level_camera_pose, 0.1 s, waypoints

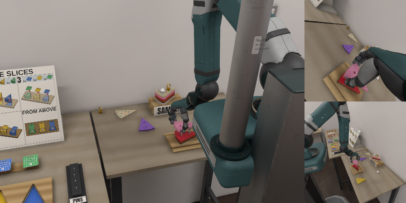R 115 697 994, -1 100 0, -53 0 85, 54, tips 15 11 124, 22 78 125, 3 83 125. Base. Camera 785, 1 51 86, 100 -2 0
R529674499499600500447500585054t500500500i500500500m500500500 B500500500

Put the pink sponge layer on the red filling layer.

R531675500500600500448500586039t500508500i499496500m501496499
